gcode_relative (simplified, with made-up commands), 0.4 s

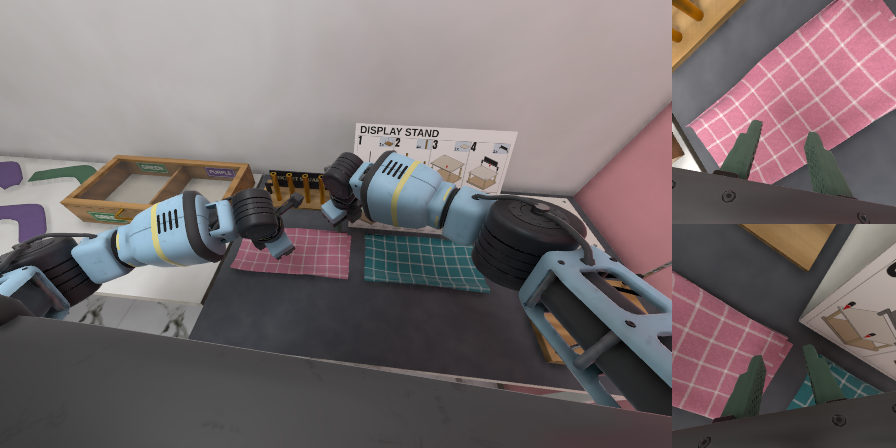R 580 45 875, 23 -1 -97, 71 -68 17, 40. L 485 199 880, 37 3 -93, -69 -67 -29, 45. Base. Head 8 50. Camera 145 11 1388, 64 9 -77, 14 -99 0

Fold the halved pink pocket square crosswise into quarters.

T1 G91 G1 X-2.2 Y-2.8 Z-0.6 A3.0 B8.1 C-23.2 S47.1
T2 G91 G1 X-45.2 Y-82.9 Z1.7 A-7.9 B3.2 C23.0 S53.1
